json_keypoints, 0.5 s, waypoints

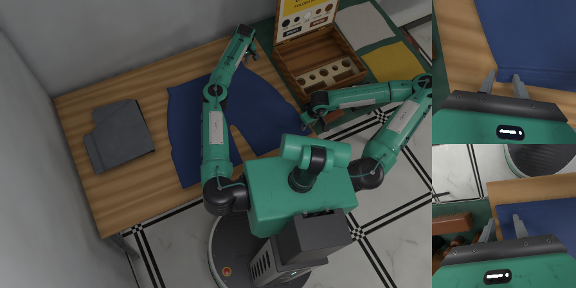R 415 -217 34, 0 0 -100, -34 94 0, 41. L 788 10 34, 0 -1 -100, -27 96 -1, 41. Base. Camera -282 352 1559, 40 -9 -91, -16 -99 3
{"right": {"points": [414.9, -216.8, 153.8, 425.3, -245.9, 33.9, 404.3, -188.6, 33.8]}, "left": {"points": [788.8, 11.8, 153.8, 780.3, 39.6, 33.4, 796.6, -19.1, 34.2]}, "base": [0.0, 0.0, 0.000]}

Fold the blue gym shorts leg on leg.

{"right": {"points": [414.8, -216.7, 138.4, 425.6, -245.7, 18.5, 404.6, -188.4, 18.3]}, "left": {"points": [788.8, 12.4, 137.0, 780.6, 40.2, 16.6, 796.9, -18.6, 17.4]}, "base": [0.0, -0.2, -0.001]}
